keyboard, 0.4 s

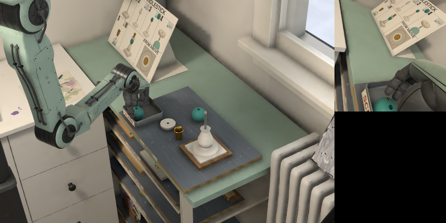R -180 1281 1666, -1 100 -1, 28 1 96, 53, tips 19 19 148, 31 91 150, 8 92 150, -13 51 68. Camera 1356, -3 62 79, 100 5 0

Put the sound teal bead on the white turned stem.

> d34 r49 s2 e4 z6 thumb 0 2 0 index 0 1 0 ring 0 -1 8
